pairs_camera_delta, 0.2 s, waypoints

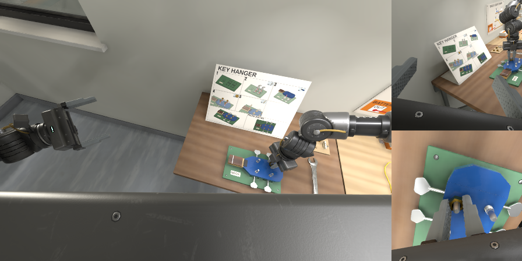R 345 150 704, 0 50 86, 22 84 -49, 18. L -292 -38 469, 89 -36 29, 40 91 -7, 110. Base. Camera 744, 0 -50 -87

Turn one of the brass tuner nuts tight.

R: position x=+0 y=-1 z=+0 rotation rx=+0.1 ry=+14.1 rz=+24.1 grip=-18 | L: position x=+0 y=+0 z=+0 | base forward=+0 left=+0 turn_left=+0.0
